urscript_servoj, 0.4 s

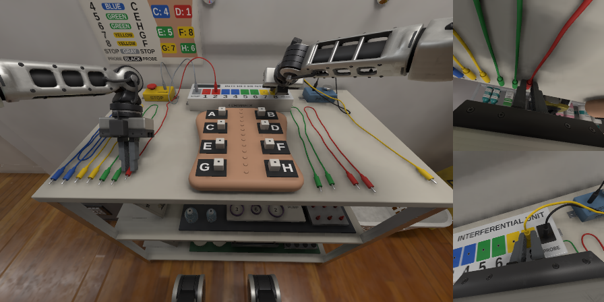R joints 107 25 -121 74 -118 45 75, 697 -177 77, 76 -7 -65, -9 -100 0, 10. L joints 102 38 -119 80 -54 104 35, 387 246 16, -64 1 -77, -2 -100 0, 10. Torso joints 231. Base. Head 0 46. Camera 121 0 345, 70 0 -72, 0 -100 0
servoj([1.8592, 0.4304, -2.1174, 1.2841, -2.0662, 0.7930, 1.3008]) # right
rq_move(231) # right
servoj([1.7780, 0.6714, -2.0736, 1.4004, -0.9349, 1.8151, 0.6119]) # left
rq_move(231) # left
set_torso([0.231])
set_base([0.000, 0.000, 0.0000])
set_head([-0.0014, 0.8010])

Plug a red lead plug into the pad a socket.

servoj([1.8661, 0.4364, -2.1163, 1.2950, -2.0655, 0.7980, 1.3011]) # right
rq_move(196) # right
servoj([1.7827, 0.6729, -2.0719, 1.4025, -0.9325, 1.8196, 0.6143]) # left
rq_move(255) # left
set_base([0.000, 0.000, -0.0001])
